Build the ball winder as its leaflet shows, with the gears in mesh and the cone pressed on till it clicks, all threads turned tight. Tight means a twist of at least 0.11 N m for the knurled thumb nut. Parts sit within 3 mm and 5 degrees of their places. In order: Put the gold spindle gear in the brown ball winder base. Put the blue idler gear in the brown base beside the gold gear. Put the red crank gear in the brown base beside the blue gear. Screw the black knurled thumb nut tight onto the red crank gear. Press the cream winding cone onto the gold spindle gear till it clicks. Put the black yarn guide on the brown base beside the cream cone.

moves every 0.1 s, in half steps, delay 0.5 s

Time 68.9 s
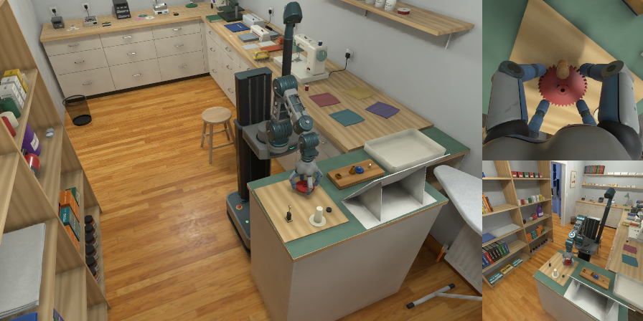C539 R572779545503600495514494401087t500447657i553500657m500554657r447500657e547675605

R594476539488470497500
R596478539490470501500
R596482539492470503500
R598484541494470503500
R598484539495470506500
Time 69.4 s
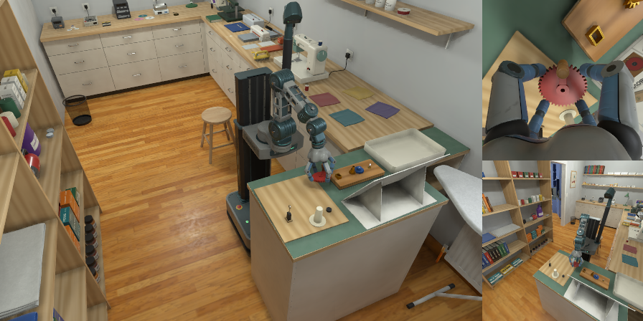C539 R594771554517596479535474410087t500447657i553500657m500554657r447500657e545675620

R596486539497470508500
R597488537501470510500
R595490537506470515500
R593494534510472517500
R585498532514474520500
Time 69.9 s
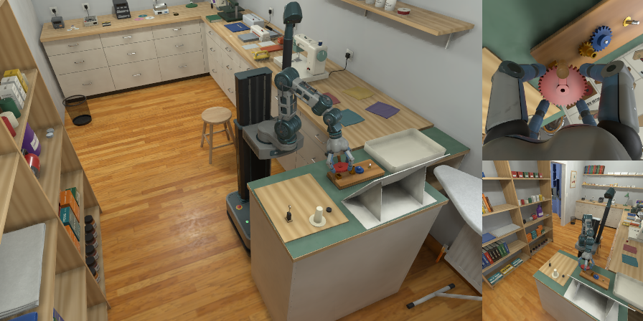C539 R620766565523594476558467426087t500447657i553500657m500554657r447500657e553675621

R577500529516476522500
R572504526514478520500
R566512523512480517500
R547526515511486513500
R525542507505492507500
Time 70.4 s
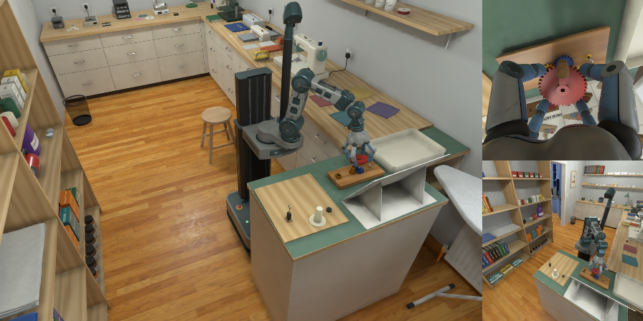C539 R645763575517597485580477444087t500447657i553500657m500554657r447500657e573676617

R508544503
R500536502
R500520500
R500508498500500500500
hold
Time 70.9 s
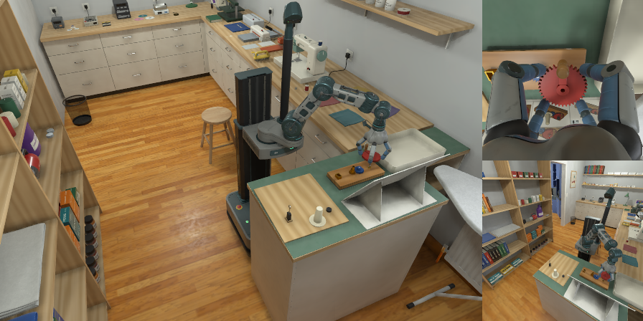C539 R662766582500600499591499459087t500447657i553500657m500554657r447500657e597685611

R498498500
hold
R500504500
R500514500
R498522500
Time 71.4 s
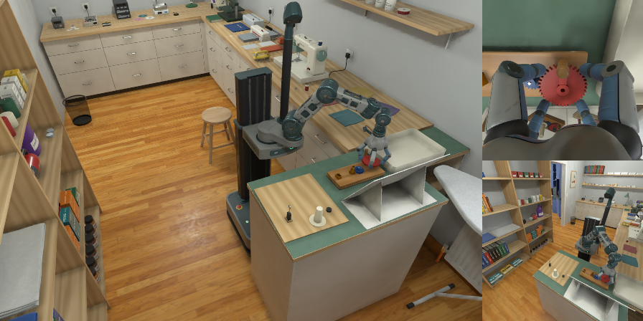C539 R663774582500600500592500460087t500447657i553500657m500554657r447500657e600687610

R498522500
R500522500
R500522500
R500516500
hold
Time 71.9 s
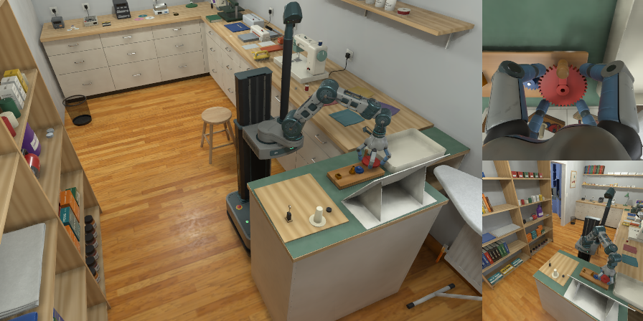C539 R663775582500600500592500460087t500447657i553500657m500554657r447500657e601687610

R500500500
hold
hold
R500506500
R498510500
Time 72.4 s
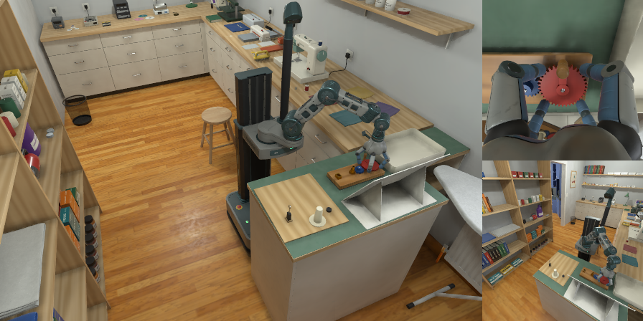C539 R663781582500600500592500460087t500447657i553500657m500554657r447500657e602689609

R498508500
R500502500
R500500500
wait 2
Rt500505499i492500499m500492499r508500499
Rt500501500i499500500m500499500r501500500
